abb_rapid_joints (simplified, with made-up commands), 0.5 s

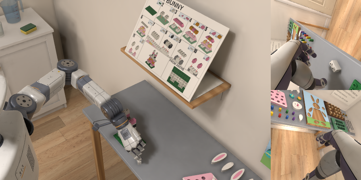R joints 68 62 -42 135 -112 102 -120, 444 -238 1027, 0 0 -100, 100 0 0, 96, tips 15 -12 123, 21 106 124, 4 106 125, -13 107 122, -28 104 102. L joints 60 67 -69 123 69 -45 -32, 507 196 876, 48 9 -87, -19 98 0, 40, tips 15 -9 124, 15 -85 125, 6 -44 74, -10 -40 66, -21 -39 59. Torso joints 623. Base. Camera 449 -612 1944, 4 75 -66, 100 -6 0
T_ROB_R: MoveAbsJ [68.3,61.6,-42.4,135.3,-112.5,101.6,-119.7], v10, fine, tool0;
T_ROB_R: g_MoveTo 96.0;
T_ROB_R: Set_thumb [14.9,-12.0,123.1];
T_ROB_R: Set_index [21.1,105.6,124.2];
T_ROB_R: Set_middle [3.9,106.3,125.3];
T_ROB_R: Set_ring [-12.5,106.7,121.6];
T_ROB_R: Set_little [-28.1,104.4,102.2];
T_ROB_L: MoveAbsJ [60.4,67.2,-69.3,123.5,68.7,-45.1,-31.7], v10, fine, tool0;
T_ROB_L: g_MoveTo 40.0;
T_ROB_L: Set_thumb [15.4,-9.3,124.4];
T_ROB_L: Set_index [15.3,-84.7,125.4];
T_ROB_L: Set_middle [6.4,-43.9,74.0];
T_ROB_L: Set_ring [-9.9,-39.8,66.1];
T_ROB_L: Set_little [-21.3,-38.8,59.5];
Set_torso [623.0];
Set_base [0.0,0.0,0.0];

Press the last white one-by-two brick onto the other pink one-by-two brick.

T_ROB_L: MoveAbsJ [56.1,66.9,-70.9,122.6,62.4,-39.9,-32.1], v80, fine, tool0;
T_ROB_L: g_MoveTo 39.9;
T_ROB_L: Set_thumb [15.7,-9.3,124.3];
T_ROB_L: Set_index [14.6,-85.0,125.4];
T_ROB_L: Set_middle [6.5,-43.9,74.1];
T_ROB_L: Set_ring [-10.0,-39.6,66.1];
T_ROB_L: Set_little [-21.1,-38.9,58.6];
Set_base [-0.1,0.0,0.0];
